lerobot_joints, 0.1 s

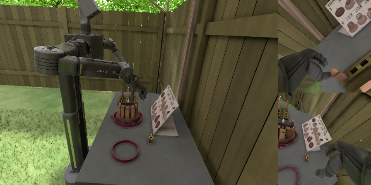R joints 93 90 -104 118 95 -44 -16, 433 -329 370, 0 0 -100, 76 65 1, 50, tips 13 8 105, 20 70 105, 5 71 105, -8 33 55, -17 32 50. L joints 50 89 -100 102 14 -13 76, 379 470 180, 0 0 -100, -100 0 0, 21, tips 13 -22 104, 20 -56 105, 5 -56 105, -9 -34 55, -18 -33 49. Torso joints 923. Base. Camera 450 -1044 715, -1 92 -39, 100 4 5
{"right_j1.pos": 93.2, "right_j2.pos": 89.7, "right_j3.pos": -104.2, "right_j4.pos": 118.3, "right_j5.pos": 94.6, "right_j6.pos": -43.9, "right_j7.pos": -16.1, "right_grip.pos": 62, "right_thumb_x.pos": 12.5, "right_thumb_y.pos": 8.1, "right_thumb_z.pos": 104.7, "right_index_x.pos": 19.9, "right_index_y.pos": 70.4, "right_index_z.pos": 105.2, "right_middle_x.pos": 5.0, "right_middle_y.pos": 70.6, "right_middle_z.pos": 105.4, "right_ring_x.pos": -8.1, "right_ring_y.pos": 33.5, "right_ring_z.pos": 55.3, "right_little_x.pos": -17.5, "right_little_y.pos": 32.4, "right_little_z.pos": 49.8, "left_j1.pos": 49.9, "left_j2.pos": 89.3, "left_j3.pos": -99.5, "left_j4.pos": 101.9, "left_j5.pos": 14.3, "left_j6.pos": -13.3, "left_j7.pos": 76.2, "left_grip.pos": 26, "left_thumb_x.pos": 12.7, "left_thumb_y.pos": -22.5, "left_thumb_z.pos": 104.4, "left_index_x.pos": 19.6, "left_index_y.pos": -55.7, "left_index_z.pos": 105.2, "left_middle_x.pos": 5.5, "left_middle_y.pos": -56.0, "left_middle_z.pos": 105.0, "left_ring_x.pos": -8.7, "left_ring_y.pos": -34.0, "left_ring_z.pos": 55.0, "left_little_x.pos": -18.2, "left_little_y.pos": -32.6, "left_little_z.pos": 49.4, "t1.pos": 922.7, "forward.pos": 0.0, "left.pos": 0.0, "turn_left.pos": 0.0}

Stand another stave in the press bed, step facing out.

{"right_j1.pos": 93.2, "right_j2.pos": 89.7, "right_j3.pos": -104.2, "right_j4.pos": 118.3, "right_j5.pos": 94.6, "right_j6.pos": -43.9, "right_j7.pos": -16.1, "right_grip.pos": 62, "right_thumb_x.pos": 12.5, "right_thumb_y.pos": 8.3, "right_thumb_z.pos": 104.7, "right_index_x.pos": 19.9, "right_index_y.pos": 70.6, "right_index_z.pos": 105.2, "right_middle_x.pos": 4.9, "right_middle_y.pos": 70.4, "right_middle_z.pos": 105.4, "right_ring_x.pos": -8.1, "right_ring_y.pos": 33.5, "right_ring_z.pos": 55.5, "right_little_x.pos": -18.1, "right_little_y.pos": 32.4, "right_little_z.pos": 49.2, "left_j1.pos": 49.2, "left_j2.pos": 88.4, "left_j3.pos": -99.6, "left_j4.pos": 100.8, "left_j5.pos": 10.9, "left_j6.pos": -12.9, "left_j7.pos": 79.7, "left_grip.pos": 22, "left_thumb_x.pos": 12.7, "left_thumb_y.pos": -25.5, "left_thumb_z.pos": 104.5, "left_index_x.pos": 19.6, "left_index_y.pos": -53.7, "left_index_z.pos": 105.2, "left_middle_x.pos": 5.5, "left_middle_y.pos": -54.0, "left_middle_z.pos": 105.0, "left_ring_x.pos": -8.7, "left_ring_y.pos": -33.4, "left_ring_z.pos": 55.4, "left_little_x.pos": -17.9, "left_little_y.pos": -32.6, "left_little_z.pos": 49.5, "t1.pos": 922.7, "forward.pos": 0.0, "left.pos": 0.0, "turn_left.pos": 0.0}
